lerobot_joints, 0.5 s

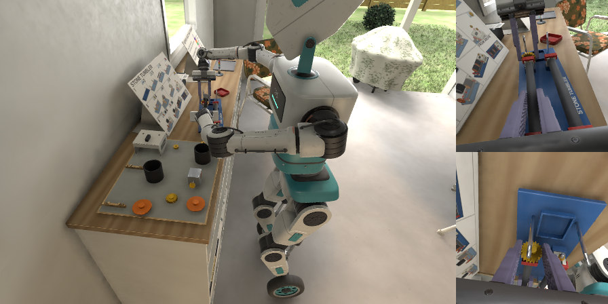R joints 66 77 -73 59 -58 94 69, 409 -503 47, 0 58 -82, -100 -1 0, 38. L joints 77 -11 -104 67 -71 16 -29, 407 -345 53, 1 -87 -50, -100 -1 0, 19. Torso joints 371. Base. Camera 372 787 750, -6 -77 -64, -100 6 2
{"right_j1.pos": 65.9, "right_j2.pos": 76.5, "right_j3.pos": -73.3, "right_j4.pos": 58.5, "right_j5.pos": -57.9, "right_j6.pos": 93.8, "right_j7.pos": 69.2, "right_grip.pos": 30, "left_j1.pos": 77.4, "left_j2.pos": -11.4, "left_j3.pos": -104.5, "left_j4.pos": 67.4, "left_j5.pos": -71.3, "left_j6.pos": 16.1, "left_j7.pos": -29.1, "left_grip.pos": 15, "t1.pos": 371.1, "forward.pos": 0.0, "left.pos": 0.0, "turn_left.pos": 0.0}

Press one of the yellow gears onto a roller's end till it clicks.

{"right_j1.pos": 65.9, "right_j2.pos": 76.9, "right_j3.pos": -73.2, "right_j4.pos": 59.0, "right_j5.pos": -58.2, "right_j6.pos": 93.4, "right_j7.pos": 69.2, "right_grip.pos": 39, "left_j1.pos": 77.3, "left_j2.pos": -11.5, "left_j3.pos": -104.4, "left_j4.pos": 67.3, "left_j5.pos": -71.3, "left_j6.pos": 16.1, "left_j7.pos": -29.1, "left_grip.pos": 25, "t1.pos": 371.1, "forward.pos": 0.0, "left.pos": 0.0, "turn_left.pos": 0.0}
